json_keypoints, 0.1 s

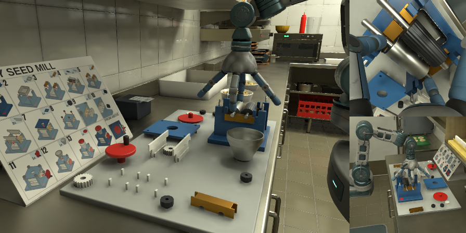R 437 -156 981, 0 0 -100, 2 100 0, 97, tips 0 -58 157, 121 0 141, 0 58 158, -121 0 140. Base. Camera 308 717 1199, 35 -89 -30, -93 -37 1
{"arm": {"points": [437.1, -156.0, 1100.6, 436.1, -214.6, 980.7, 438.3, -97.9, 980.4], "thumb": [0.0, -57.8, 157.3], "index": [121.3, 0.0, 140.6], "middle": [0.0, 57.8, 157.6], "ring": [-121.3, 0.0, 140.4]}, "base": [0.0, 0.0, 0.000]}

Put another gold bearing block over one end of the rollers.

{"arm": {"points": [436.9, -156.4, 1111.3, 435.8, -215.4, 991.4, 438.0, -98.0, 991.1], "thumb": [0.0, -58.1, 157.3], "index": [123.2, 0.0, 138.9], "middle": [0.0, 58.0, 157.6], "ring": [-123.6, 0.0, 139.0]}, "base": [0.2, 0.0, 0.000]}
